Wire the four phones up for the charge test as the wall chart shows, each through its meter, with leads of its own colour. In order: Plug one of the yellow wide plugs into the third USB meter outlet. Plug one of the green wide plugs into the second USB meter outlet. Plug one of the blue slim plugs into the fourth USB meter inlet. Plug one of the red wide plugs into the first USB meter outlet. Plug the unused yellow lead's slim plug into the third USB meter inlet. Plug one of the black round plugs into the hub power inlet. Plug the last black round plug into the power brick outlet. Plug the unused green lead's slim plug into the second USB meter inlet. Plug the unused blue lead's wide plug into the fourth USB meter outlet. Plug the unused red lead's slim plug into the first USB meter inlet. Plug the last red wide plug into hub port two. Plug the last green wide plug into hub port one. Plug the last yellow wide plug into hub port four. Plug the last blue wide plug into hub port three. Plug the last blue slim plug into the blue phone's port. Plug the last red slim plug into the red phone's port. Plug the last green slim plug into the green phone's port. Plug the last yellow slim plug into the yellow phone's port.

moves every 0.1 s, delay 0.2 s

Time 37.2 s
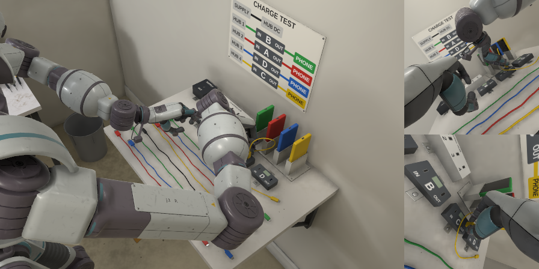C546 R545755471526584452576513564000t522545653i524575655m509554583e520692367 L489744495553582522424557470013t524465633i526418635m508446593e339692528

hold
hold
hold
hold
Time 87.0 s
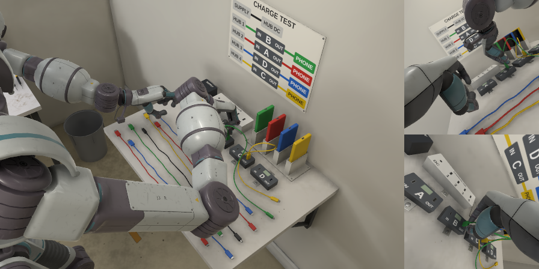C546 R526752493523593470581499559004t522540653i524575654m509554593e508704380 L471744519554581522424558469013t525466634i526418635m509445593e314683525

Rt501503500i500499499m499500500
Ri501495499
Rt500502500
R500500500
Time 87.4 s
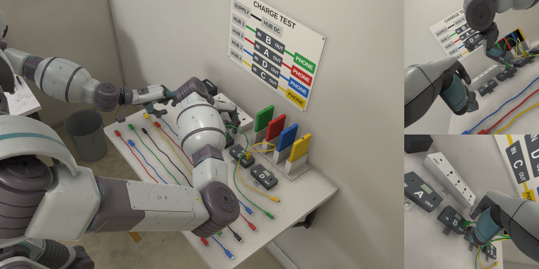C546 R527753493523592469581500559024t521528653i522590655m509554593e508704380 L471744520554581522425558470013t525466634i526418635m509445593e314683525

R500499500
R498493502
R495484505m501501500
R491472508
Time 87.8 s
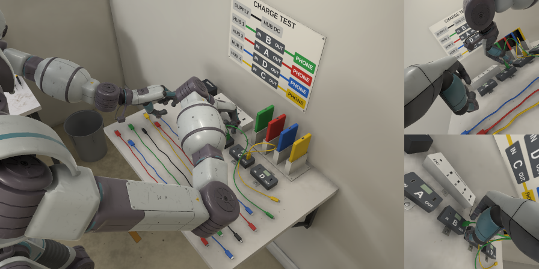C546 R527752493522592469581500559020t521530653i523587655m508554593e508704380 L471744520554581522425558470013t525466634i526418635m509445593e314683525

R488463509e503487514
R483457506m500499500e505485514
R481456501501500500500m500499500e505487510
R479469493505500504500
